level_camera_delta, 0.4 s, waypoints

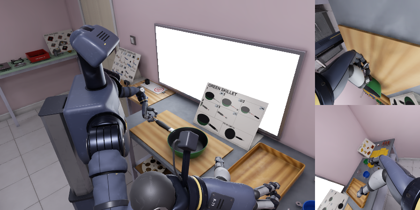R 157 379 316, 50 38 78, 80 12 -58, 96, tips 15 -12 123, 21 106 124, 4 106 125, -13 107 122, -28 104 102. L -71 880 1245, 83 42 -37, 56 -69 46, 0, tips 18 -35 107, 19 -55 108, 6 -43 74, -10 -40 66, -22 -39 59. Camera 949, -4 53 85, 100 7 0

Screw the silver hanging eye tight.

R500500499 L492495495547532422501t500494499i500504500m500499500r500500500l501500500
